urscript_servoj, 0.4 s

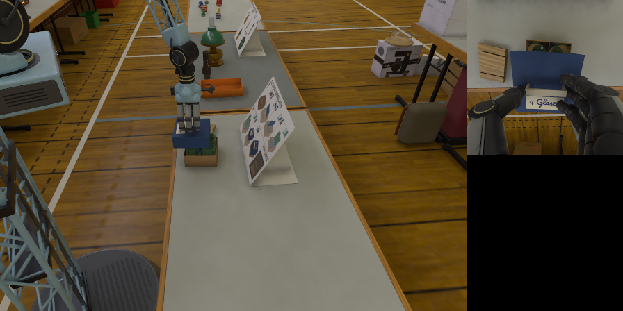R joints -40 63 -24 116 78 21 67, 565 168 183, -1 -1 -100, -44 -90 1, 74, tips 0 -48 176, 30 35 177, 0 49 179, -30 35 178. Torso joints 812. Base. Camera 208 -919 893, 35 70 -62, 89 -46 -1
servoj([-0.6903, 1.0930, -0.4165, 2.0215, 1.3615, 0.3738, 1.1633])
rq_move(132)
set_thumb([0.000, -0.048, 0.176])
set_index([0.030, 0.035, 0.177])
set_middle([0.000, 0.049, 0.179])
set_ring([-0.030, 0.035, 0.178])
set_torso([0.812])
set_base([0.000, 0.000, 0.0000])

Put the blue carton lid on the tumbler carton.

servoj([-0.6934, 1.1000, -0.4090, 2.0174, 1.3848, 0.3726, 1.1728])
rq_move(156)
set_thumb([0.000, -0.041, 0.175])
set_index([0.030, 0.036, 0.177])
set_middle([0.000, 0.037, 0.178])
set_ring([-0.030, 0.036, 0.178])
set_base([0.000, 0.000, 0.0001])
